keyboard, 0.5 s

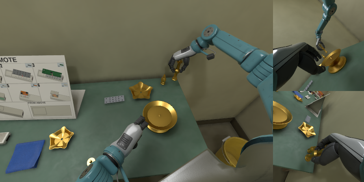R 219 454 549, 1 100 0, -98 0 20, 22, tips 15 25 125, 22 63 125, 4 63 126. L 20 468 212, 36 74 57, -40 67 -63, 30, tips 15 -24 125, 21 -69 125, 4 -69 125. Base. Head -28 49. Camera 572, 0 75 66, 100 0 0

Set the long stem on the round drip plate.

R> d5 r7 s46 q20 x15
